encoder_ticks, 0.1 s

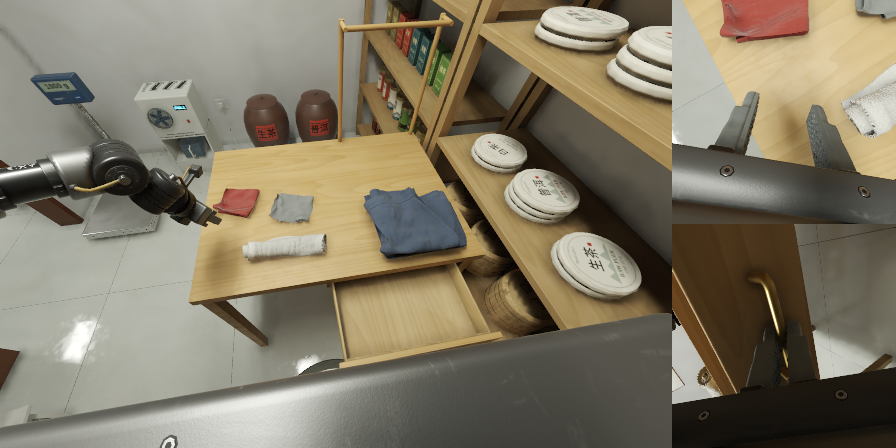R joints -51 15 -22 101 26 8 100, 166 -261 714, 84 0 -54, -54 -1 -84, 8. L joints 88 42 -108 99 -54 -21 103, 603 284 943, 40 -7 -92, -60 -77 -20, 46. Torso joints 818. Base. Head -9 54. Camera 124 -11 1504, 57 -9 -81, -15 -99 0
1464,2214,1803,3201,2339,2140,3181,8,3051,2526,821,3180,1431,1804,3219,46,818,0,0,2048,1951,2667

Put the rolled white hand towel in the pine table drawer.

1449,2213,1801,3200,2339,2150,3187,0,3052,2528,821,3184,1431,1802,3220,46,818,0,0,2048,1950,2666
